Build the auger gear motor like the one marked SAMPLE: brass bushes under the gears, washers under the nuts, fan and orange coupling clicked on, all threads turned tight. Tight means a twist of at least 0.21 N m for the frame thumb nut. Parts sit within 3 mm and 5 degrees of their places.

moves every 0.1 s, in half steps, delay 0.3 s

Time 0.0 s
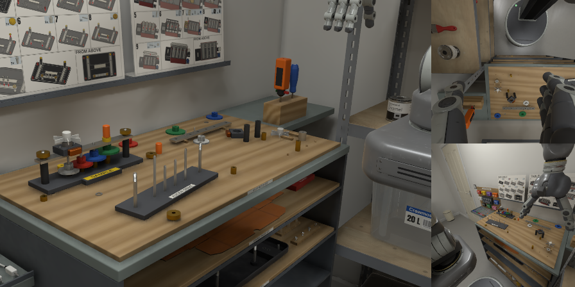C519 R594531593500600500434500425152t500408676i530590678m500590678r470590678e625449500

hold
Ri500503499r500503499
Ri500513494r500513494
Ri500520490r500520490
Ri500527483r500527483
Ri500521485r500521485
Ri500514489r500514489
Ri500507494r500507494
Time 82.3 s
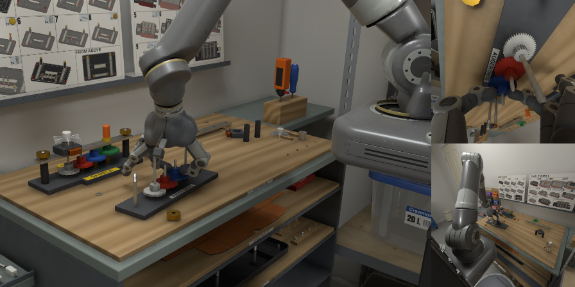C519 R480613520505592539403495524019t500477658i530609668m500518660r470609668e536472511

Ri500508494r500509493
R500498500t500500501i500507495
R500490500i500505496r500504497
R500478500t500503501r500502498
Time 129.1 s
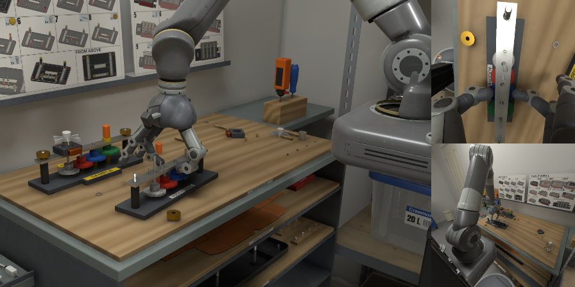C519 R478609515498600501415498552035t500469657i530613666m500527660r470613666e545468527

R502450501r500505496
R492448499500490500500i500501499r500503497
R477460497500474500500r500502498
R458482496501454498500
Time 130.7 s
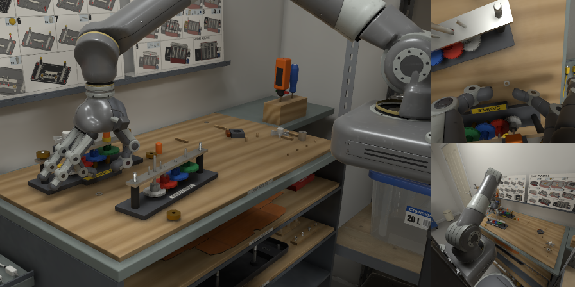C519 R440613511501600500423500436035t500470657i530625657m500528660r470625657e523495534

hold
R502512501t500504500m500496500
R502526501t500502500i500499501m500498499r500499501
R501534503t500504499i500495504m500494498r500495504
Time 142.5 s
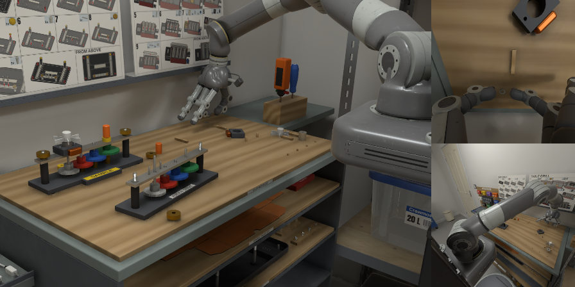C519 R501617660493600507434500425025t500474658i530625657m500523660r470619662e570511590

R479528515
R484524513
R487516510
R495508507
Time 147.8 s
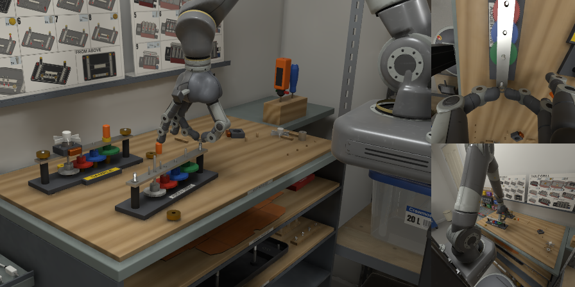C519 R494601542505600508415500552007t500482658i530595677m500512660r470597676e559460531

hold
R502502501
R502504501e501504507
R500504500
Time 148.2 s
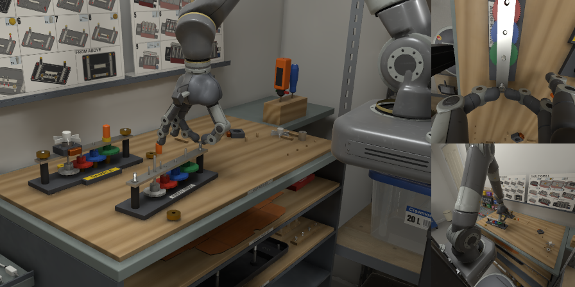C519 R494602542505600508415500552007t500482658i530595677m500513660r470597676e558461531

R500504500
R500506500
hold
R500502500
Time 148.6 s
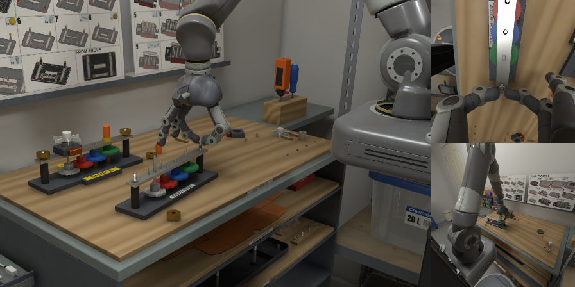C519 R494602542505600508415500552007t500482658i530595677m500513660r470597676e558461532

hold
hold
R500508500
R500514500
R500514500
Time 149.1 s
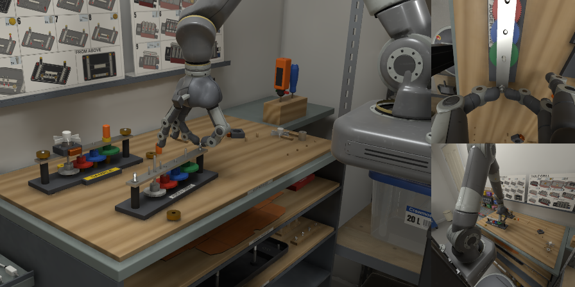C519 R494603542505600508414500552007t500482658i530595677m500513660r470597676e557462533

R500510500
R500506500
Rt500503499m500494496r500499500
hold
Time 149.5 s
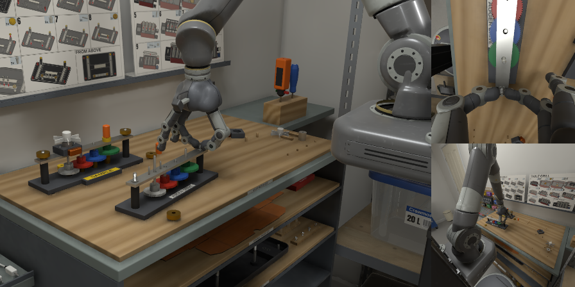C519 R494606542505600508415500552007t500482658i530595677m500512660r470597676e556463533

hold
Rt500502499m500497498
Rt500500499m500500501
Rt500498500m500502500
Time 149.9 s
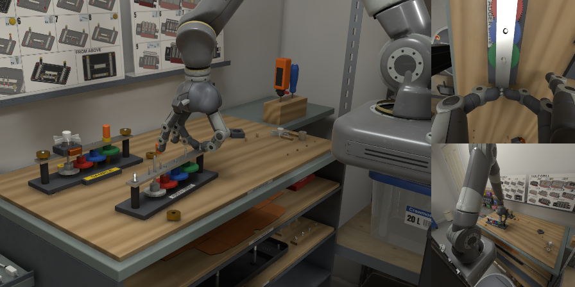C519 R494606542505600508414500552007t500482658i530595677m500512660r470596676e556463533

Rt500497500m500503500
Rt500495500m500505500
Rt500491500i500509496m500510500r500509496
Rt500484500i500517491m500515500r500516491
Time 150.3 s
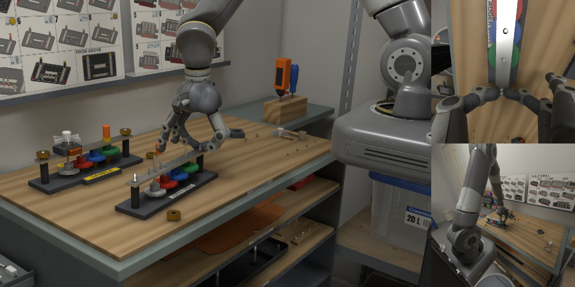C519 R494606542505600508415500552010t500481657i530595677m500514660r470596676e555463533

Rt500484500i500521487r500516490
Rt500492501i500518487m500507500r500515489
Rt500500501i500512491r500514490
Ri500508493
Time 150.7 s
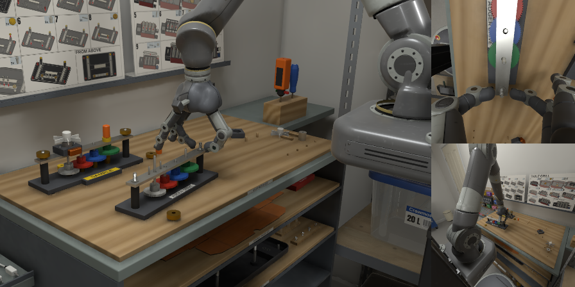C519 R494606542505600508415500552036t500467657i530610669m500527660r470609669e555463533

Rt500503500i500505496r500506495
Rt500502500
Ri500504496r500502498
R500492500i500502498r500504496
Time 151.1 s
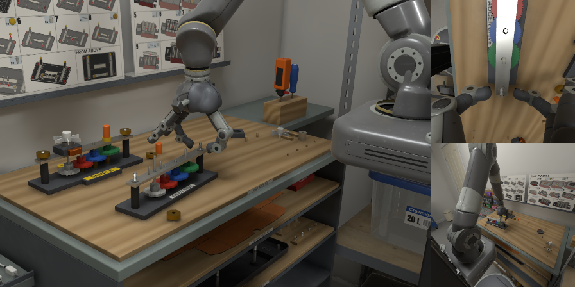C519 R494606542505600508415500552039t500467658i530621660m500529660r470623659e555463533

R500478500r500504496
R486466512i500503497
R464458535499504502500r500504496
R438470559498506506500r500503497
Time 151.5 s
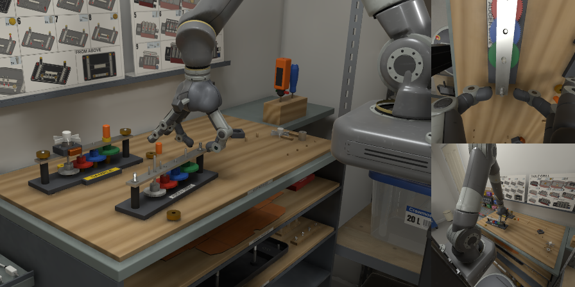C519 R494604541505600508415500552038t500468658i530622659m500529660r470622659e557462533

R418494576495506507500
R411520582495508507500
R411540582496508509500
R421552573498506510500e451570555
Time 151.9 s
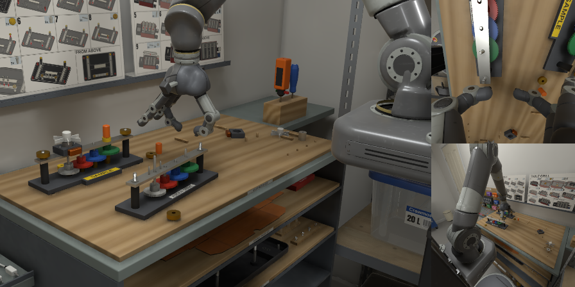C519 R481598553502600506416498555038t500468658i530622659m500529660r470621660e554465538

R435558562499506508500r500503497e456570549
R454554543
R472540525500502504500
R486522512r500503497
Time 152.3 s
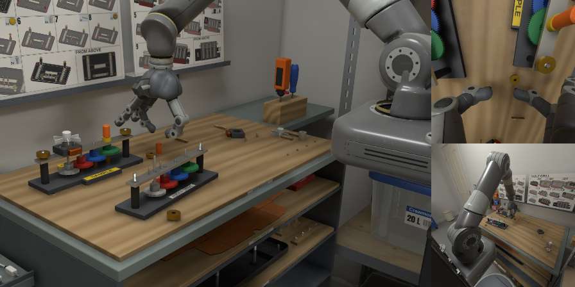C519 R465607568498600504419496559038t500468658i530622659m500529660r470621660e546477547

R497508503
Rr500503497
Rr500503497
Rr500503497
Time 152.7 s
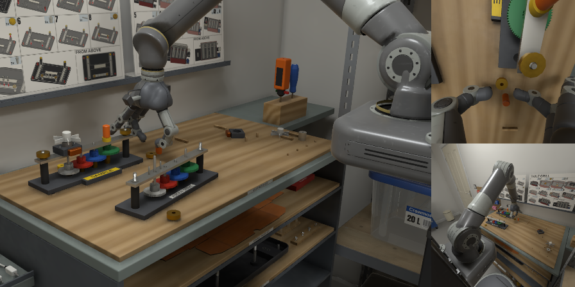C519 R460614573496600503420495560038t500468658i530622659m500529660r470619662e540486553

R500506500r500503497
R502518501r500503497
R502530501r500504496
R502538501
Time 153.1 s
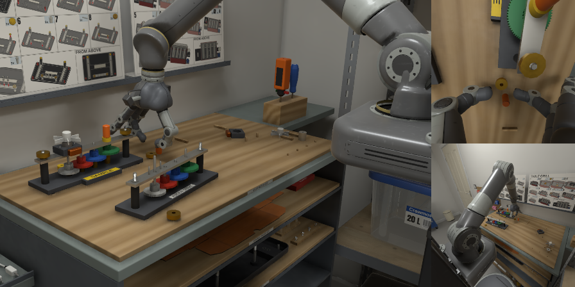C519 R460615573496600503420494560038t500468658i530622659m500529660r470617664e540486552

R501534503r500506495
R500526500
R500516500
R500506500r500505496
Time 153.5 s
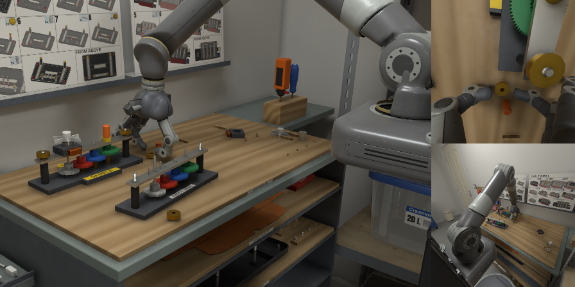C519 R460622573496600503420495560038t500468658i530622659m500529660r470616665e537490554

Rr500505496
Rr500505496
Rr500504496
Rt500505500i500503497m500495500
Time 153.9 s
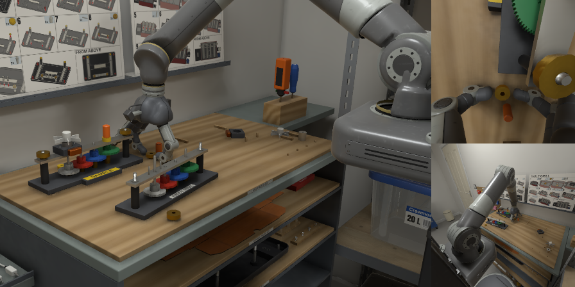C519 R460624573496600503420495560038t500468658i530622659m500529660r470620661e537491554

hold
Rm500495500
Rt500504500i500503497m500495500
Rm500495500
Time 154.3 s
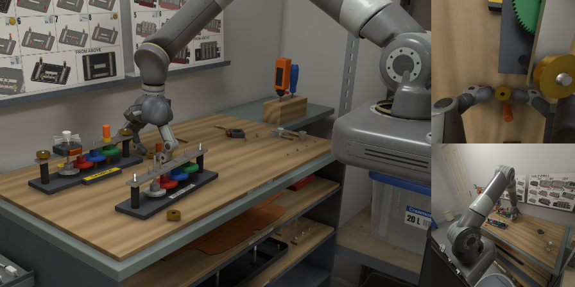C519 R460624573496600503420495560034t500469658i530622660m500527660r470624658e537491554

Rt500503500m500495500
Rt500499500m500499500
Rt500501499i500502499m500497498r500497503
Rt500502499i500497502m500496498r500493506
